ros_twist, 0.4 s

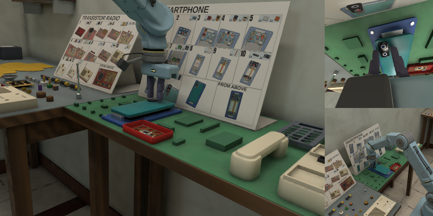R 631 -59 45, 0 0 -100, 0 -100 0, 25. Camera 104 -597 222, 70 66 -28, 69 -72 4

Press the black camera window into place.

twist: {linear: {x: 0.000, y: -0.039, z: -0.011}, angular: {x: 0.00, y: 0.00, z: 0.00}}
gripper: {position: 0.025}
